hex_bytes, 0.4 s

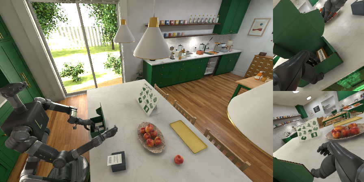R -267 910 780, -15 47 87, 97 -8 21, 62, tips 15 8 124, 22 85 126, 4 85 126, -13 86 122, -27 88 109. L -508 989 834, 15 99 5, -93 15 -34, 27, tips 15 -26 125, 21 -68 125, 4 -68 125, -12 -68 121, -27 -70 109. Base. Camera 1042, -1 53 85, 100 1 0

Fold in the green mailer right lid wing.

8147F58168008008005AA8008008008008008008008008008008008008008008007DE809800800800800BCC8027D07FF80080F7FF80081B800800818803803826800800800800
